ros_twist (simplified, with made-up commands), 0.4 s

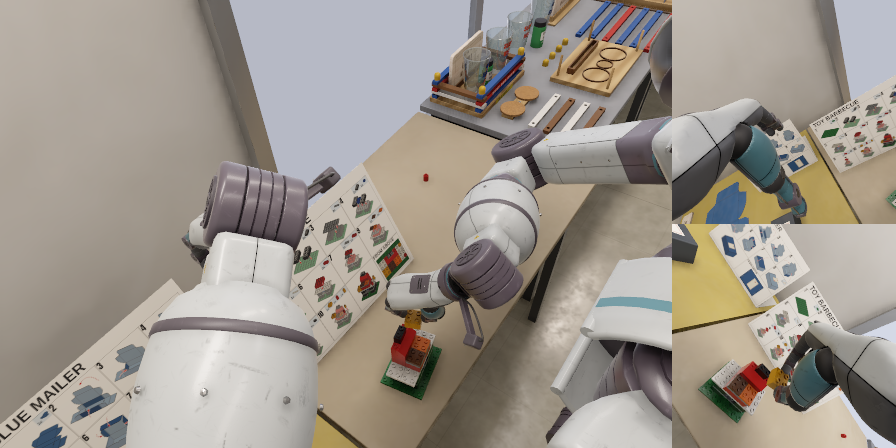R 407 84 194, 11 -23 -97, 93 37 2, 12, tips 21 36 153, 23 82 155, 9 56 78. L 520 327 507, 1 0 -100, -100 0 -1, 119, tips 22 14 152, 30 -130 154, 6 -130 154. Base. Camera 110 518 1052, 50 -46 -74, -76 -64 -12

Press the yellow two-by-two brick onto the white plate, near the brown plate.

right_twist: {linear: {x: -0.034, y: 0.074, z: -0.002}, angular: {x: -0.01, y: 0.01, z: -0.26}}
right_gripper: {position: 0.000}
right_thumb: {thumb_x: 0.000, thumb_y: 0.000, thumb_z: 0.000}
right_index: {index_x: 0.000, index_y: 0.000, index_z: 0.000}
right_middle: {middle_x: 0.000, middle_y: 0.000, middle_z: 0.000}
left_twist: {linear: {x: 0.000, y: 0.000, z: 0.000}, angular: {x: 0.00, y: 0.00, z: 0.00}}
left_gripper: {position: 0.119}
left_thumb: {thumb_x: 0.000, thumb_y: 0.000, thumb_z: 0.000}
left_index: {index_x: 0.000, index_y: 0.000, index_z: 0.000}
left_middle: {middle_x: 0.000, middle_y: 0.000, middle_z: 0.000}
cmd_vel: {linear: {x: 0.000, y: 0.000}, angular: {z: 0.000}}
